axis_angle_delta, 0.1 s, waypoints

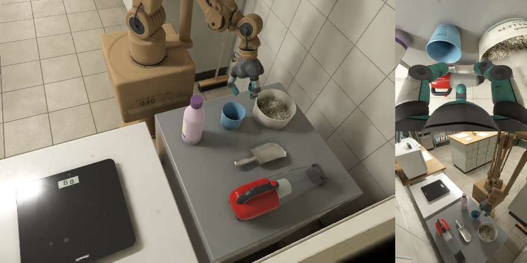R 442 245 156, 42 -2 -91, 45 87 19, 51, tips 0 -36 119, 31 18 119, -31 18 119. Camera 949 -234 858, -47 29 -83, 38 92 10

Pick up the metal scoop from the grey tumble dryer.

position: 2.2 -1.1 -0.1; rotation: -0.41 0.05 0.91 13.8; gripper: 5.1; thumb: 0.0 0.0 0.1; index: 0.0 0.0 0.1; middle: 0.0 0.0 0.1
